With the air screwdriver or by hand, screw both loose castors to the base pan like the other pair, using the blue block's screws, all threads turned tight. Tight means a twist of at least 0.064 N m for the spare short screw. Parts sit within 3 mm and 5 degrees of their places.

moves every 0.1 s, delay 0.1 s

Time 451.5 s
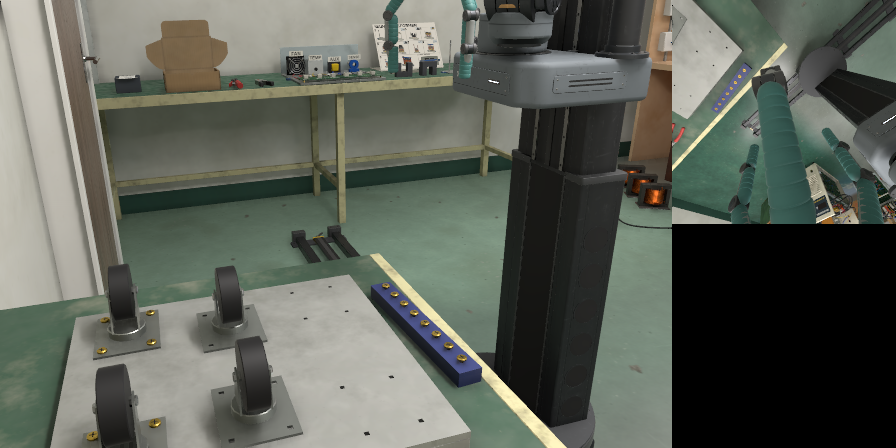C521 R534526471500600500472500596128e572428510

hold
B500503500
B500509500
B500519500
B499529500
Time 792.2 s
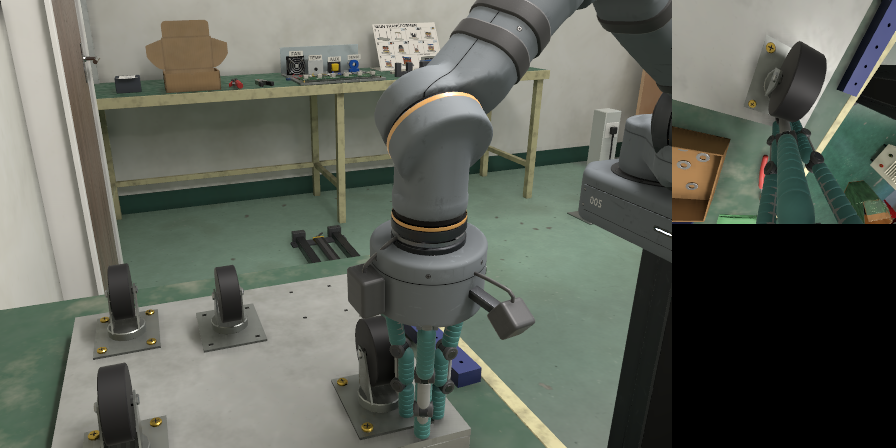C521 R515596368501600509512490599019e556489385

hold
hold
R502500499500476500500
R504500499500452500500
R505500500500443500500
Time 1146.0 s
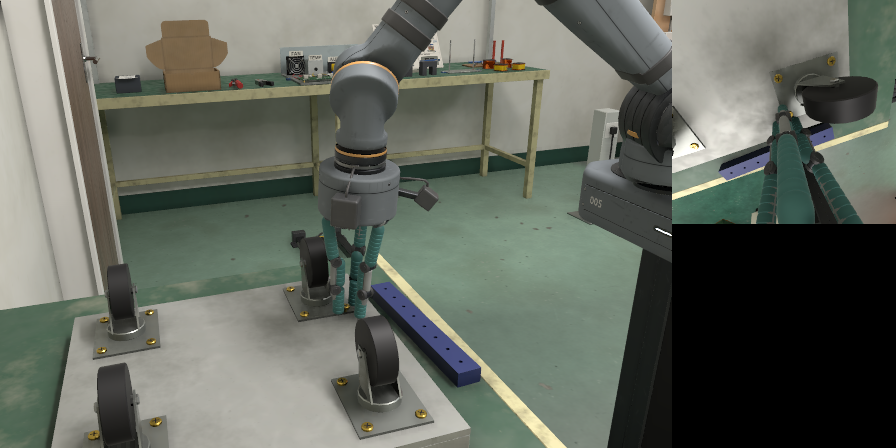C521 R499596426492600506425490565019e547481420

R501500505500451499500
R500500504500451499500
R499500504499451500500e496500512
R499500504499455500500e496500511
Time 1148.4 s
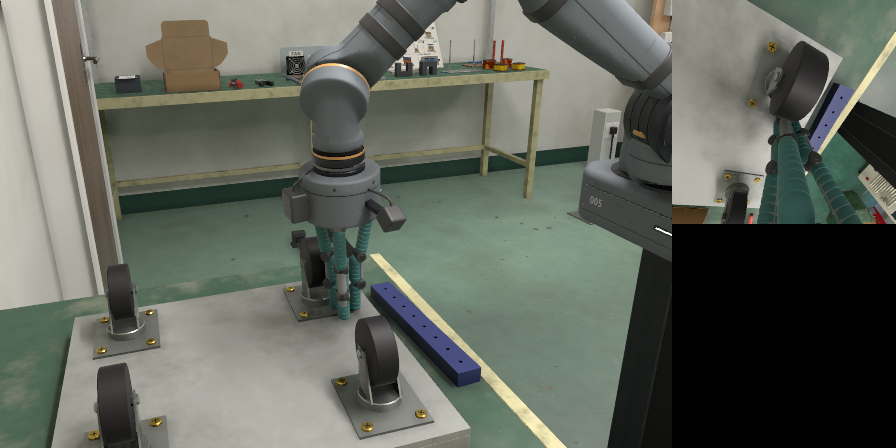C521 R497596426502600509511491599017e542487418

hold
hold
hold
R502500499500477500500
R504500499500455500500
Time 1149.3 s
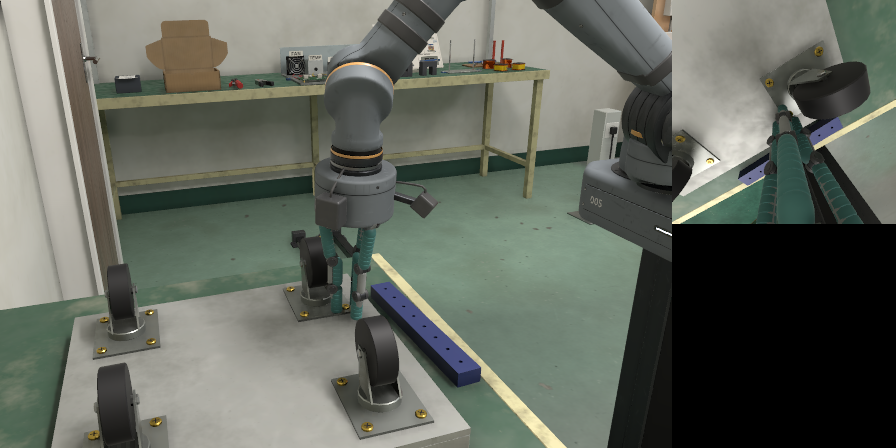C521 R499596426494599508441490580019e546483418

R501500505499447500500
R501500505499450500500
R501500503500469500500e500500506
R500500500500490499481
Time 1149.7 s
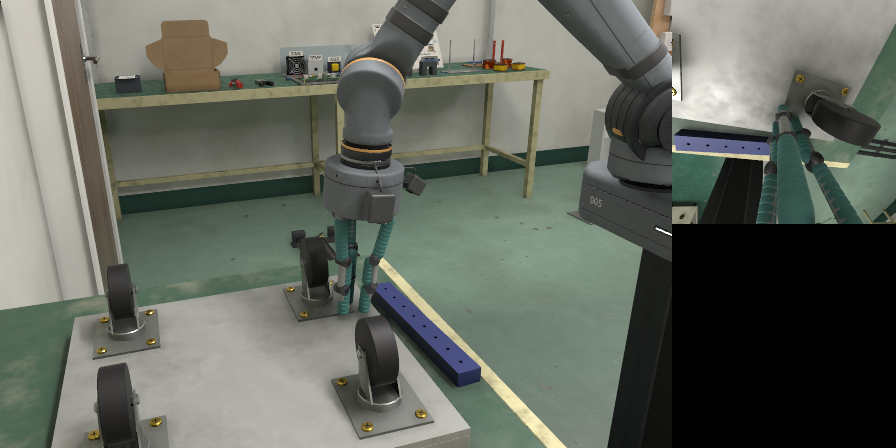C521 R499596428490599501402490515019e546479424

R500500499500500500500
R500501500500502500500
R500500499500502500500
R500500499500506500500
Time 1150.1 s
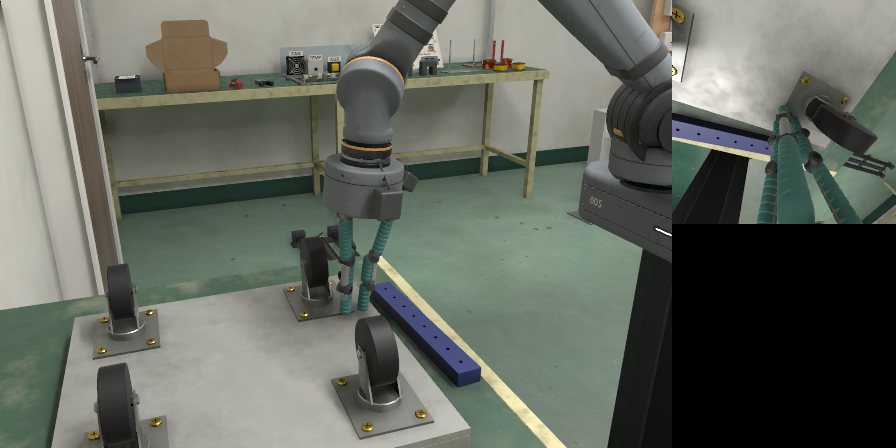C521 R499596428490600500401490507016e546479424

R500500498500522500500
R499500497500539499500
R499500496500547500500
R498500496500549500500
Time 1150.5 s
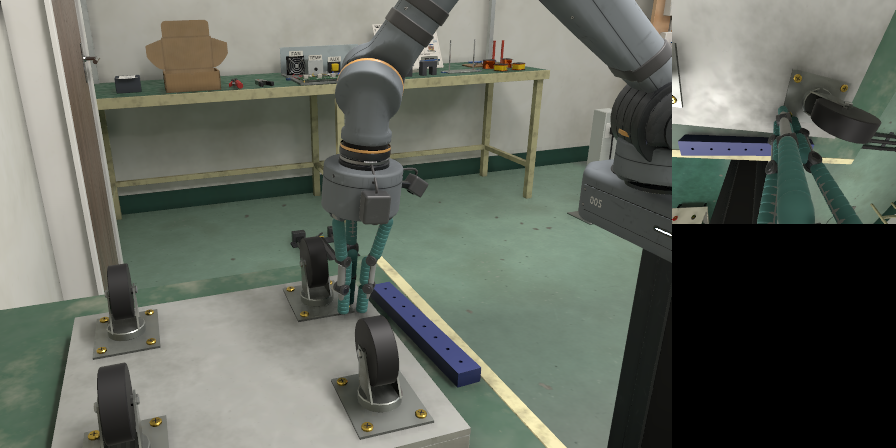C521 R499596427492600504408491538014e546481421

R497500497499549501500
R497500498499549501500
R497500498500549501500
R497500499500546501500
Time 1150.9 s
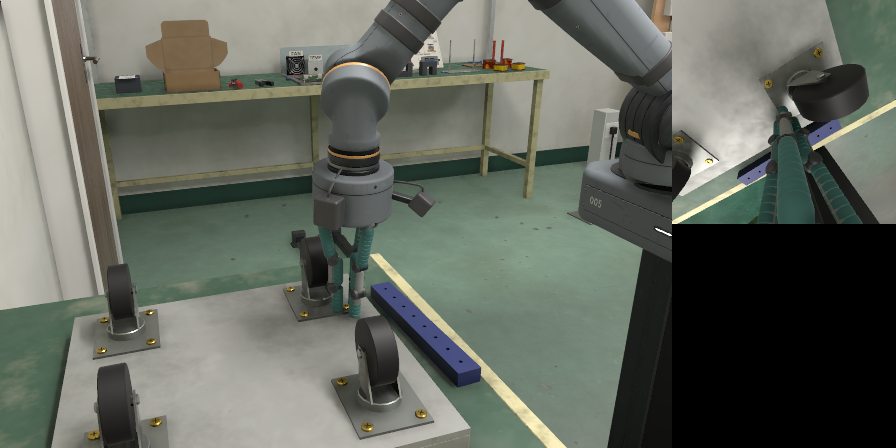C521 R498596426497600509457490590014e545484418

R498500499499528501500
R499500500499510501510
R500500500500502501505
hold
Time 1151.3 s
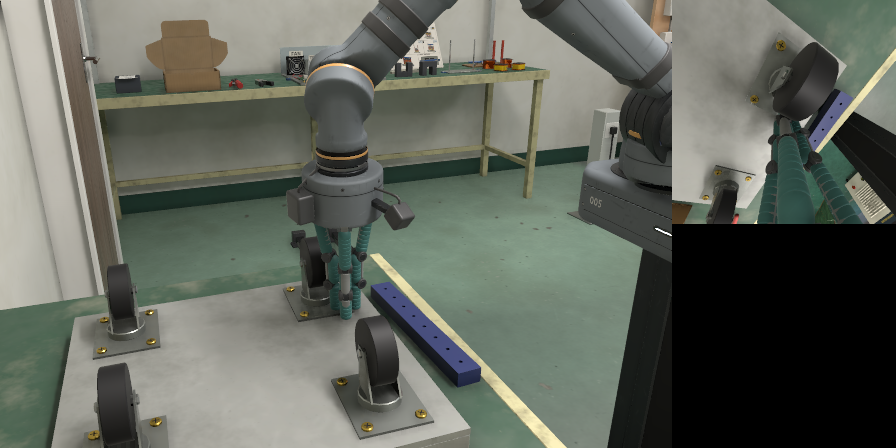C521 R497596426500600509499491600014e543486418

hold
hold
hold
R501500500498482499500
R503500500496464499500
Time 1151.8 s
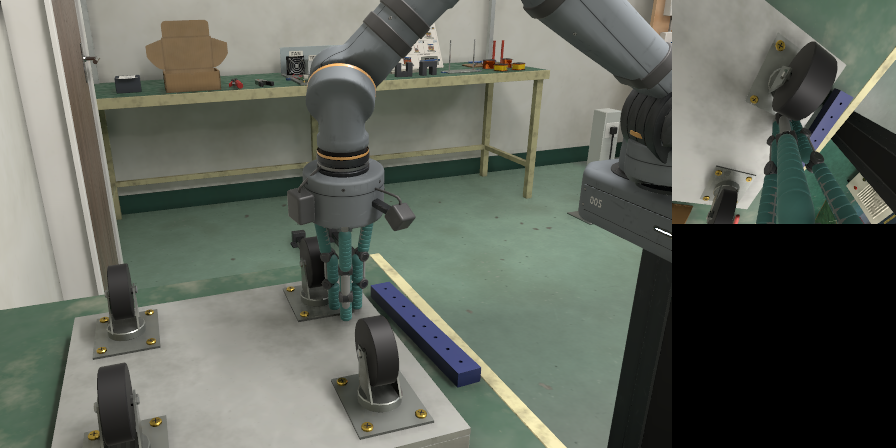C521 R497596426500600510500490600020e543486418

R503500501497458499500e506495505
R503500501499461500500
R502500501500476500500
R500500501500493500480
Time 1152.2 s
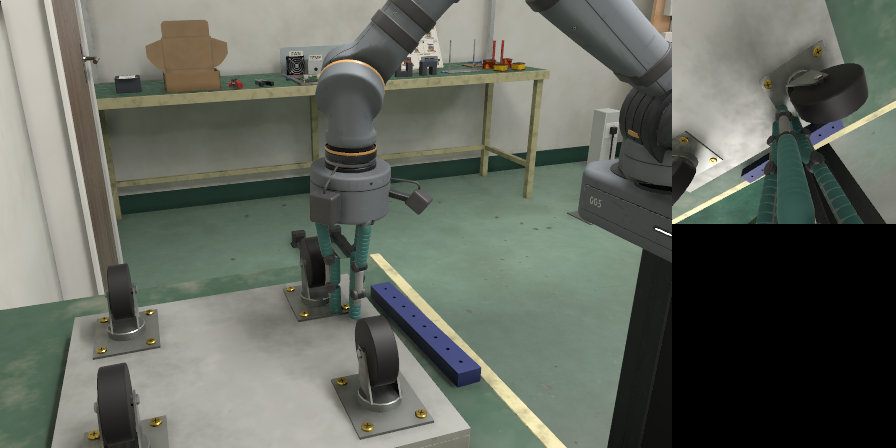C521 R498596426496600505446494584020e545484420

hold
R500500500500502500500
hold
R500500499500502500500
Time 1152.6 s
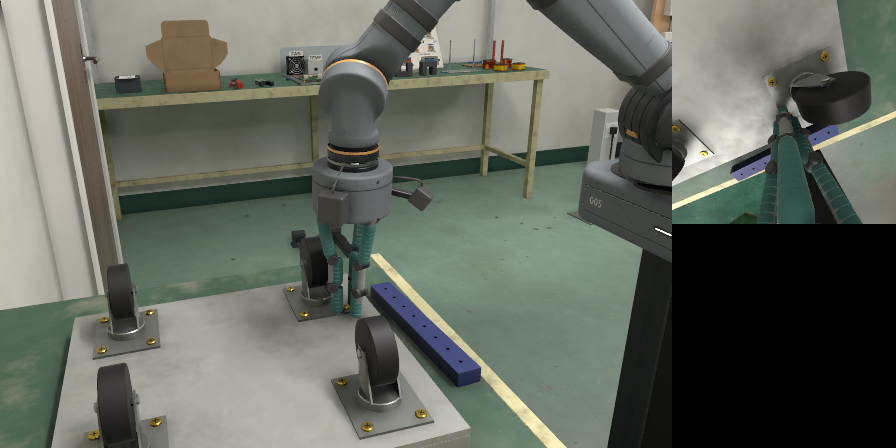C521 R498596426496600505441494581015e545483420

hold
R500500499500502500500
R500500499500505500500
R500500499500508500500
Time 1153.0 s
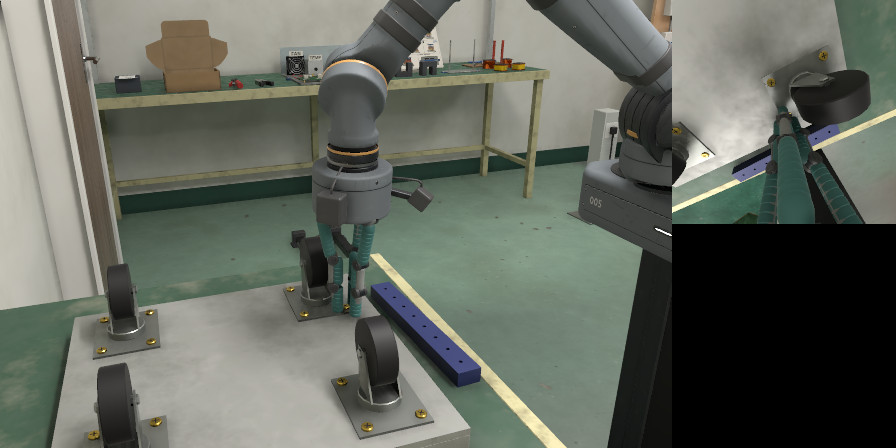C521 R498596426496600505443494582014e545483420

R500500499500509500500
R500500499500509500500
R500500499500508500500
R500500499499506500500
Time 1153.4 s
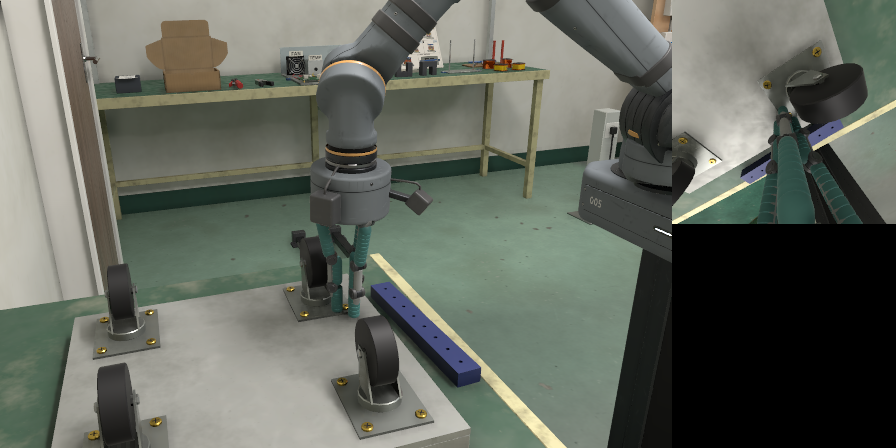C521 R498596426497600506453493588014e545484419

R500500499499505500500
R500500499500504500500
R500500499500504500500
R500500499500504500500
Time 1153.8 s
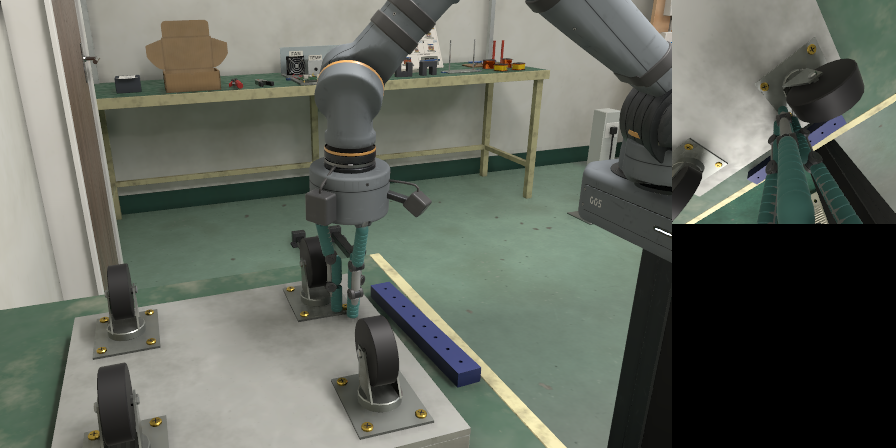C521 R498596426497600506459494591014e545484419

hold
hold
hold
hold
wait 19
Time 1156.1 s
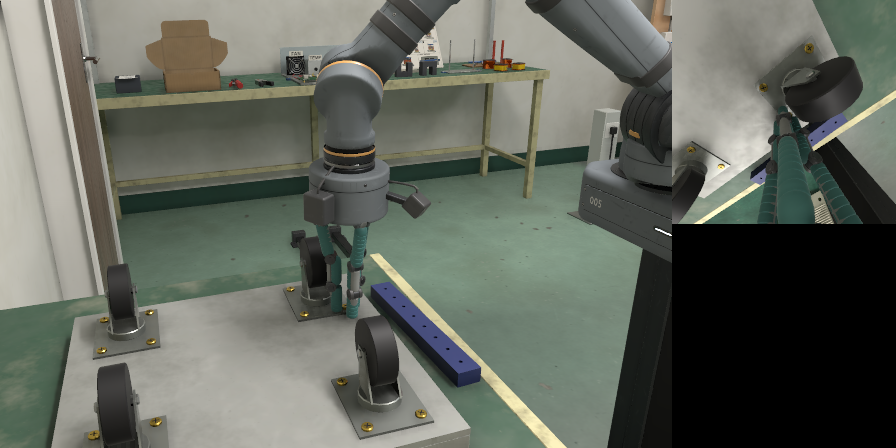C521 R498596426497600506463493593014e544484419

R500500500499500500510
R500500500499500500505
R500500500500500500500
hold
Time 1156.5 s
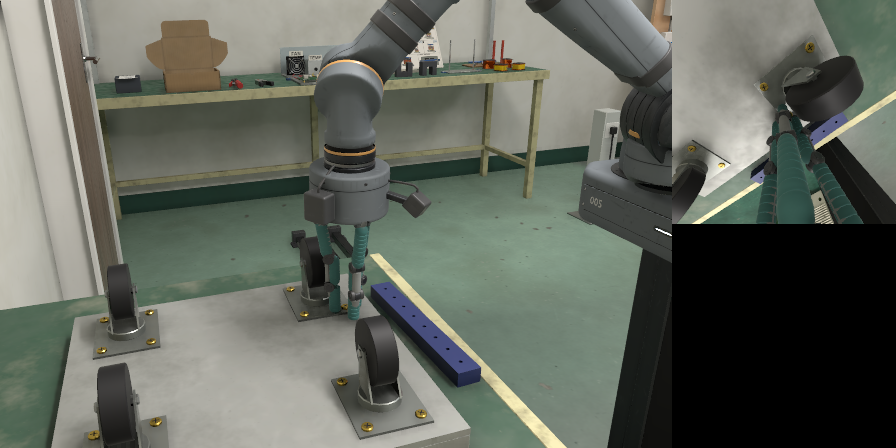C521 R498596426497600505463494593020e544484420

hold
R500498500
R500493500
R500484500
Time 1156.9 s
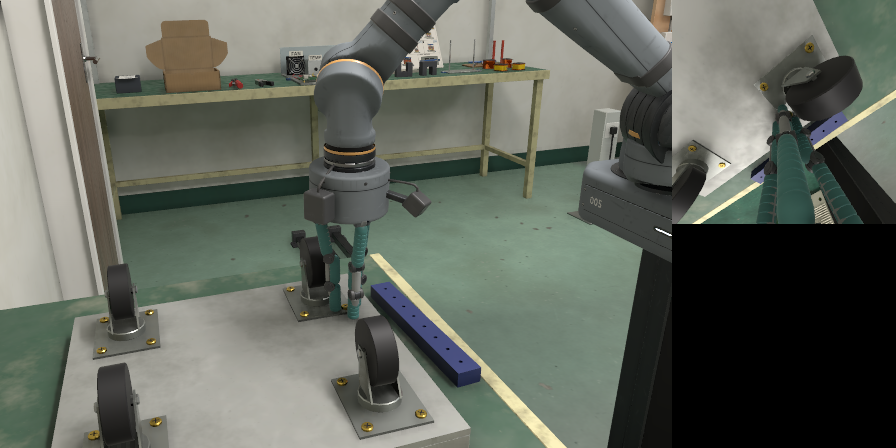C521 R498596426497600506463494593019e545484419

R501476499
R501469498
R501465497500500499540
R500463498500500499540
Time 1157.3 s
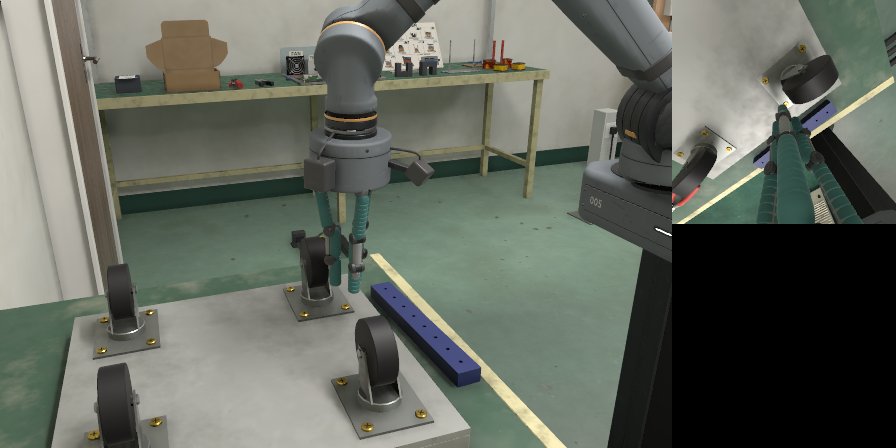C521 R498584425497600506463494593020e549479419

R500463498499500499540
R501463498498500499540
R501464498497500499536
R501468498497500498500
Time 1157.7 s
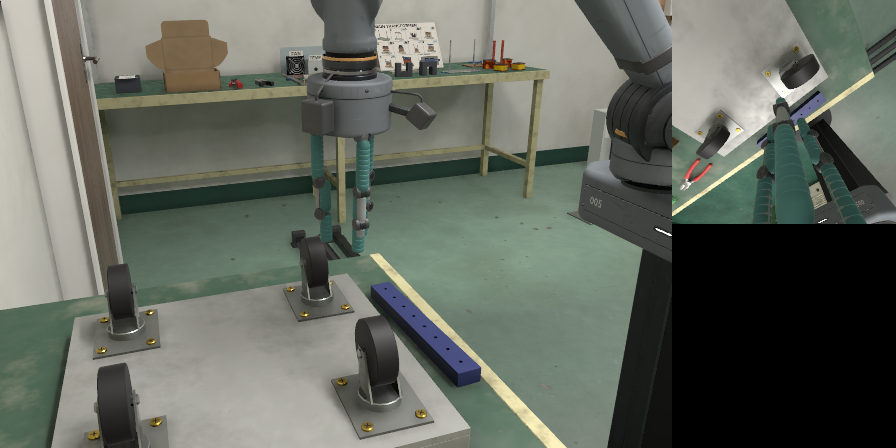C521 R498568424498600504463496593047e555473420

R500475498497500498500
R500484499
R500492499499500499500
hold
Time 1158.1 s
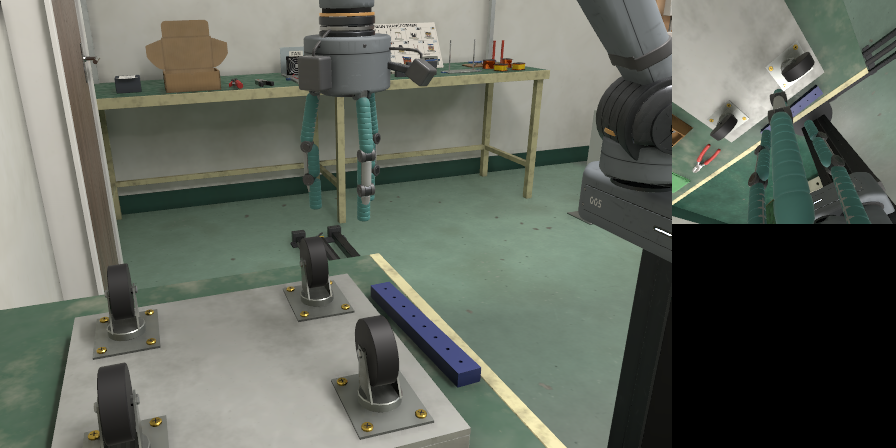C521 R499558424499600500463499593070e557471422

R500500500
hold
hold
hold
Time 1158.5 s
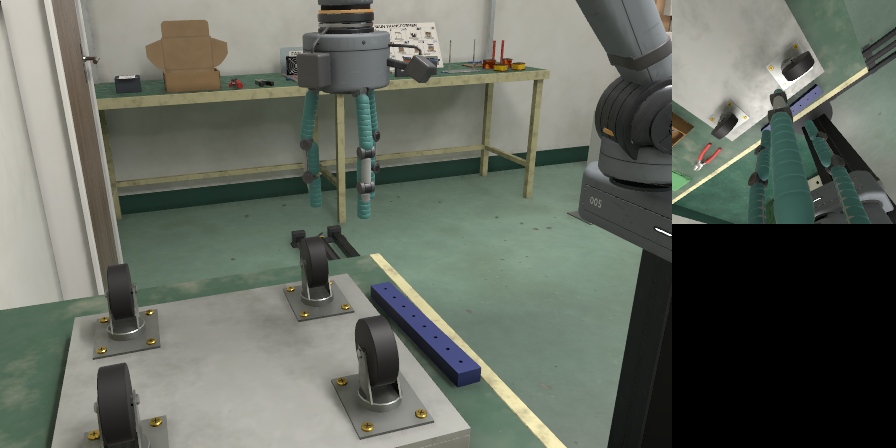C521 R499557423500600500463500593070e556471422

hold
hold
hold
hold
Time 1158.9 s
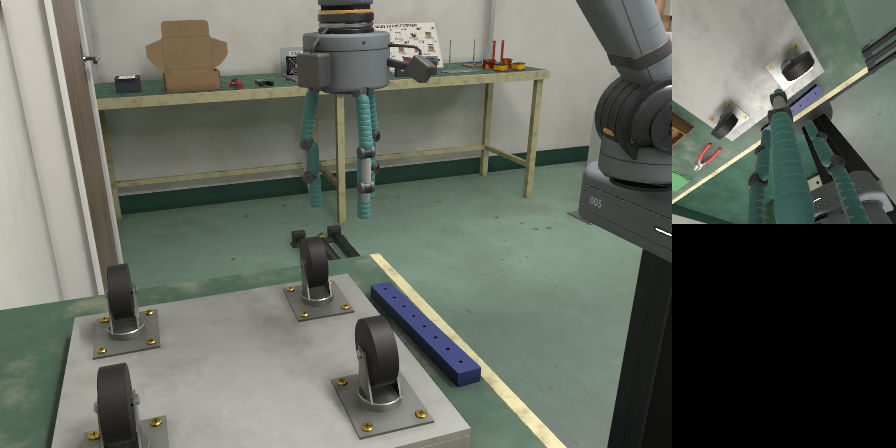C521 R499557424500600500463500593070e556471422

done
